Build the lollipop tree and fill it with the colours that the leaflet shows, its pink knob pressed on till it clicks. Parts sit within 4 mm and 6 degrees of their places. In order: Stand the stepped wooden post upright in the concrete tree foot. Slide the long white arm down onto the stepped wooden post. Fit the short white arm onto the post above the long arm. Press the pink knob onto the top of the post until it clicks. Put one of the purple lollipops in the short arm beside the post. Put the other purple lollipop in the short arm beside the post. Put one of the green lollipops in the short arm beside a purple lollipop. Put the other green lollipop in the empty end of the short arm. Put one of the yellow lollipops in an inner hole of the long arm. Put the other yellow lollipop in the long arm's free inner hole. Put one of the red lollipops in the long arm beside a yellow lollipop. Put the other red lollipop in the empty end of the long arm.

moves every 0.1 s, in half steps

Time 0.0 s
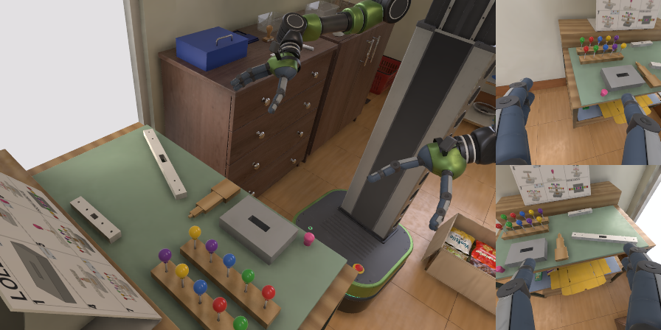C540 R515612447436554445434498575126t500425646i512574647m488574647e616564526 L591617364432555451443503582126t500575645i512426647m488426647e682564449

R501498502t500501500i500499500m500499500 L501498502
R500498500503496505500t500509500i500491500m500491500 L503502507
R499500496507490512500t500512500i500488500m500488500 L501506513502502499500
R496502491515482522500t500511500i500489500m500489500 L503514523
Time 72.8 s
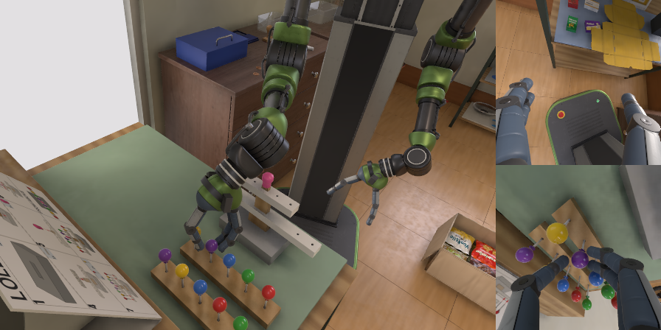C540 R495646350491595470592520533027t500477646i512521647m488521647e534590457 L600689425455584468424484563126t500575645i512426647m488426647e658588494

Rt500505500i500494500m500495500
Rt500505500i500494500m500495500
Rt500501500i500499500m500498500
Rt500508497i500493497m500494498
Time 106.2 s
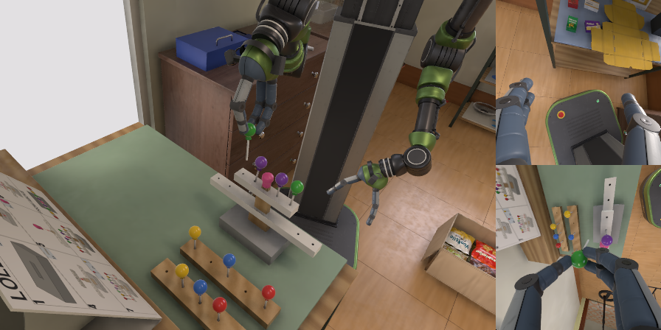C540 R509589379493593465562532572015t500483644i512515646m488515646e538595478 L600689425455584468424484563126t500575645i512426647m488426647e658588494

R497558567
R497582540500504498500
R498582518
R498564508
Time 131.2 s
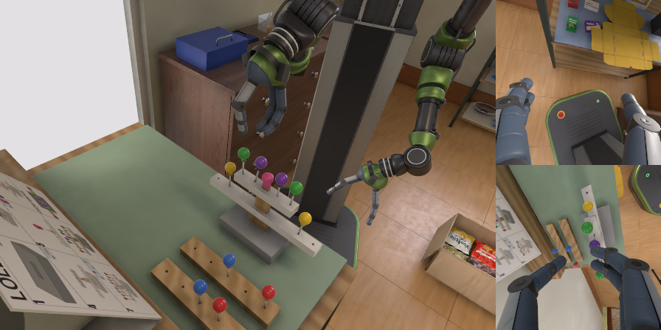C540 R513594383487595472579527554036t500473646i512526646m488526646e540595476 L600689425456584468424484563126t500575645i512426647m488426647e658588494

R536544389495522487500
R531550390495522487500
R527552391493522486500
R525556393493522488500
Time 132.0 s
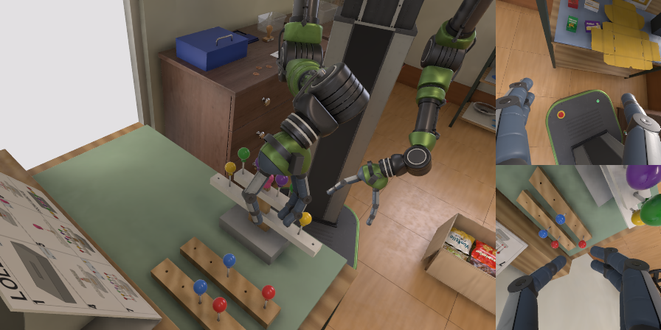C540 R523615341494595469595514527036t500473646i512526646m488526646e541586446 L600689425456584468424484563126t500575645i512426647m488426647e658588494

R515588419493522488500
R509594434494520488500
R504586456496516491500
R501570476
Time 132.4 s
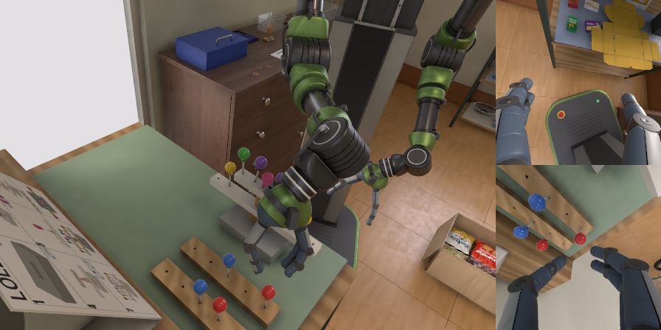C540 R524631327497594467599509514036t500473646i512526646m488526646e542579435 L600689425455584468424484563126t500575645i512426647m488426647e658588494

R500546490
R499522498
hold
hold
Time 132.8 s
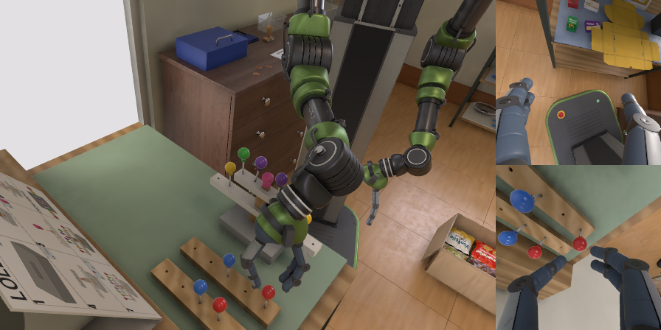C540 R524637326497594466599508513036t500473646i512526646m488526646e542577433 L600689425455583468424484563126t500575645i512426647m488426647e658588494

hold
hold
R501510504
R501522506
R501534506
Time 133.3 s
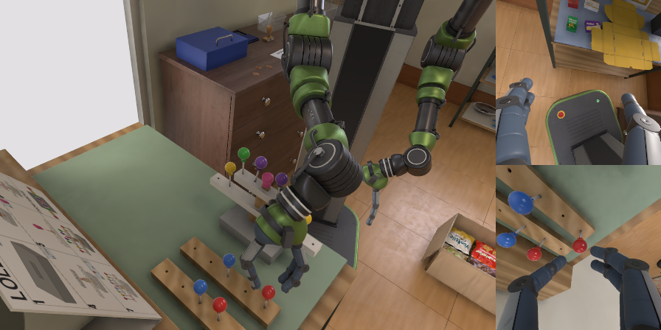C540 R524639326497594466599508513036t500473646i512526646m488526646e542578433 L600689425455584468424484563126t500575645i512426647m488426647e658588494

R499538504
R500532502
R500524502
hold
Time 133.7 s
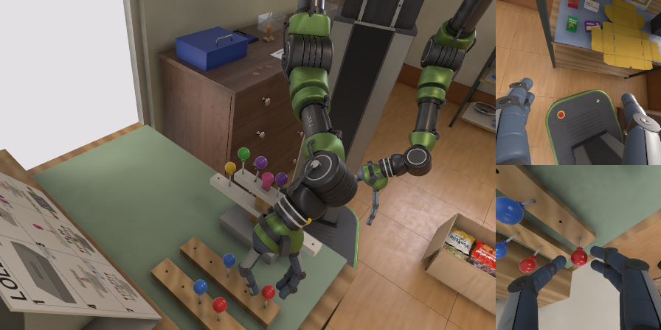C540 R524645326497594466599508513036t500473646i512526646m488526646e542577432 L600689425455584468424484563126t500575645i512426647m488426647e658588494

hold
hold
Rt500505500i500496500m500496500
Rt500506500i500495500
Rm500496500
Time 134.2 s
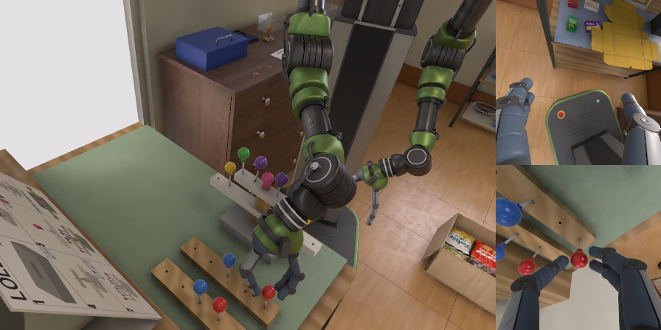C540 R524646326497594466599508513028t500478646i512523646m488523646e542577432 L600689425455584468424484563126t500575645i512426647m488426647e658588494

Rt500506500i500495500m500496500
Rt500506500i500495500m500496500
Rt500506500m500496500
Rt500506500i500495500m500495500
Rt500502499i500499500m500499500
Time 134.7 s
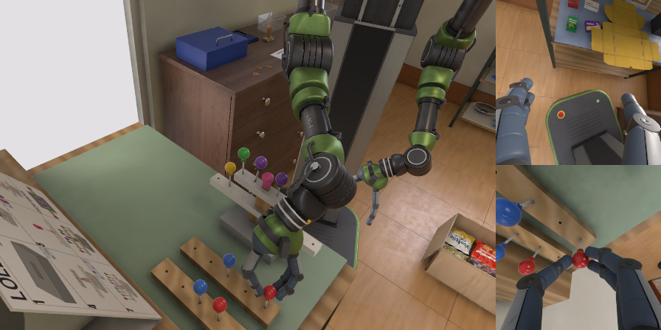C540 R524646326497594466599508513019t500483646i512519647m488520647e542577432 L600689425455584468424484563126t500575645i512426647m488426647e658588494

Rt500509496i500494498m500494498
Rt500516492i500488495m500488495
R500496502t500522489i500484493m500483493
R500482502
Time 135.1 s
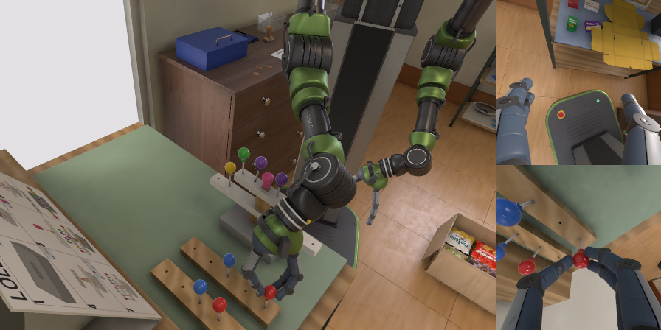C540 R524646326497594466599508513016t500485645i512517646m488519646e542577432 L600689425455584468424484563126t500575645i512426647m488426647e658588494

R500464502t500519491i500484494
R501442504m500483494
R504426507500498502500
R514410520501494502500
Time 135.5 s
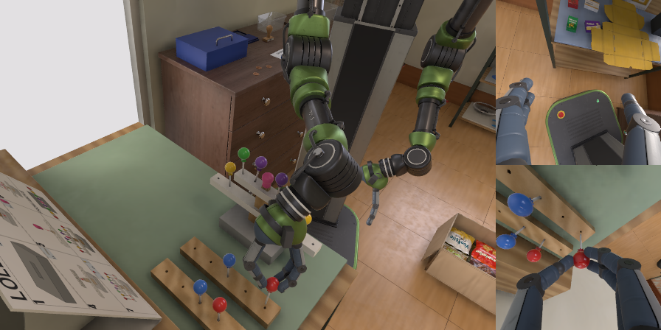C540 R524637326497594466599508513015t500486644i512517646m488519646e542578434 L600689425455583468424484563126t500575645i512426647m488426647e658588494

R529402533503490503500
R549410554505488505500
R565430573505488505500
R577454585505488505500
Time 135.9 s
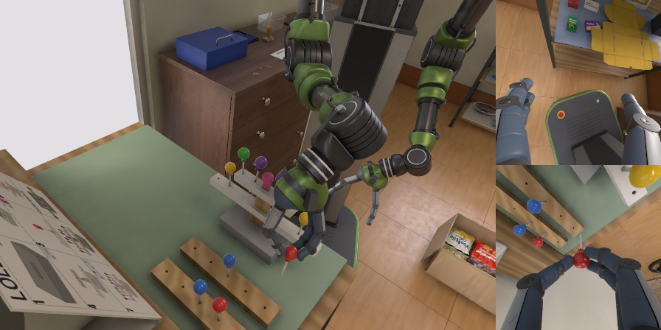C540 R532621334497594467597510520015t500486644i512517646m488519646e545583441 L600689425455584468424484563126t500575645i512426647m488426647e658588494

R580472590505488503500
R578490588505488503500
R570504578503490503500
R549518556503492503500
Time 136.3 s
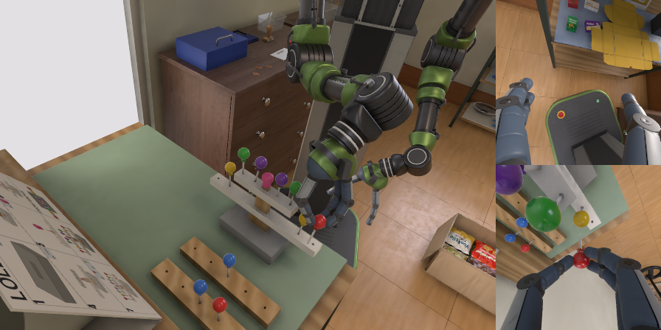C540 R545618348497595469596512526015t500486644i512517646m488519646e548588453 L600689425455583468424484563126t500575645i512426647m488426647e658588494

R529526533
R511522515502496500500
hold
hold
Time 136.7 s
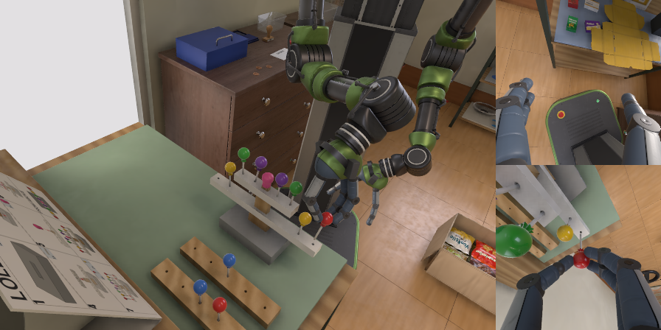C540 R550622353497596471595513530015t500486644i512517646m488519646e549590457 L600689425455584468424484563126t500575645i512426647m488426647e658588494

hold
hold
R500498502500500498500
R498500500501500496500
R494502499499502494500
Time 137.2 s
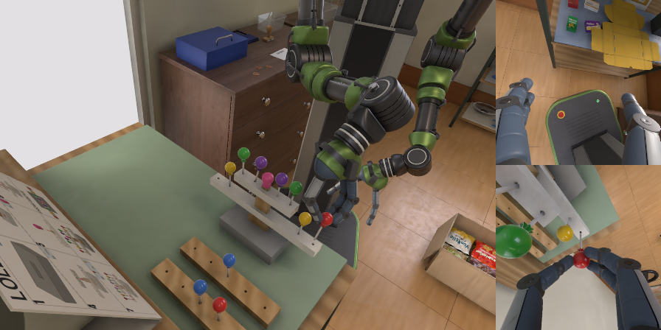C540 R550622353498596471595511530015t500486644i512517646m488519646e549590457 L600689425455583468424484563126t500575645i512426647m488426647e658588494

R494504499500500492500
R494506501500500492500
R496508501t500518492m500483493
R497512503
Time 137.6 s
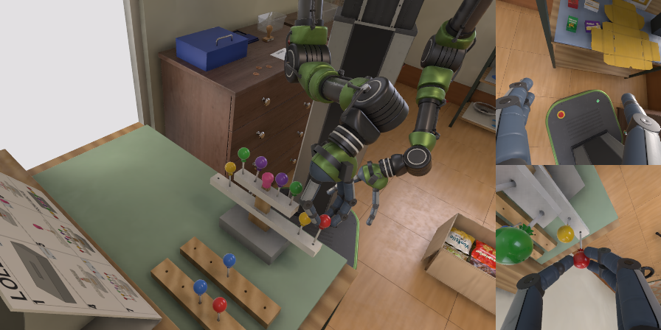C540 R549624353502596471595507530015t500486644i512517646m488519646e548590457 L600689425455584468424484563126t500575645i512426647m488426647e658588494

R500512502
R500512502
R500512502
R499512504
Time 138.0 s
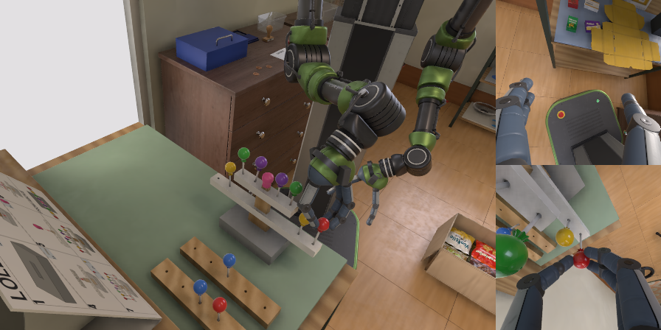C540 R549626353502596471595507530015t500486644i512517646m488518646e547590457 L600689425455584468424484563126t500575645i512426647m488426647e658588494

R499512504
R499510504
R501510502
R501508502
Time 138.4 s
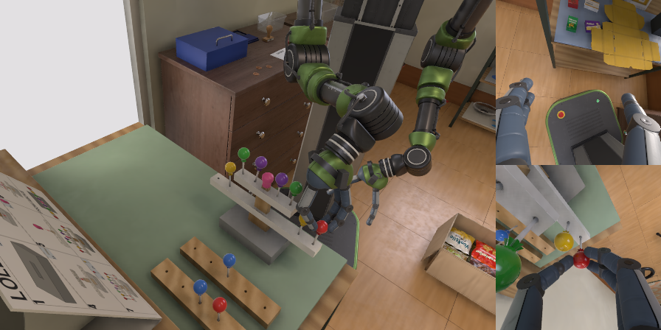C540 R549628353502596471595507530015t500486644i512517646m488518646e547590458 L600689425455584468424484563126t500575645i512426647m488426647e658588494

hold
hold
hold
Rt500513495i500488496m500487496
Rt500505499i500496499m500495499
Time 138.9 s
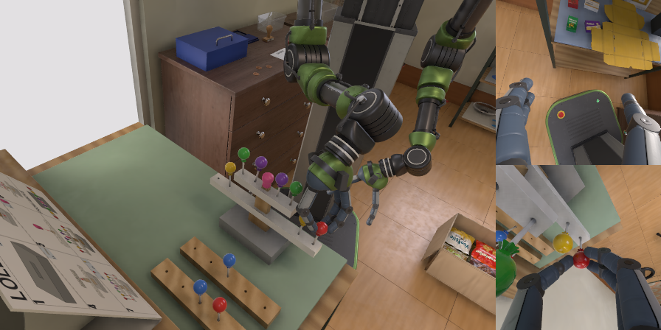C540 R549629353502596471595507530016t500485645i512517646m488519646e547590458 L600689425455584468424484563126t500575645i512426647m488426647e658588494

Rt500499500i500501500m500501500
Rt500498500i500502500m500502500
Rt500497500i500503500m500503500
Rt500496500i500504500m500504500
